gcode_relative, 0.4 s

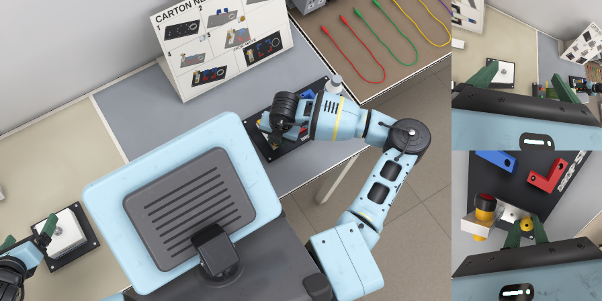R 469 -306 37, 0 0 -100, -68 -74 0, 25. L 377 360 288, 73 -25 -64, -1 -93 36, 110. Base. Camera 2 38 1331, 35 -14 -93, -36 -93 0

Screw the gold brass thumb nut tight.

T1 G91 G1 X0.0 Y-0.1 Z0.0 A0.1 B0.1 C-45.2 S0.0
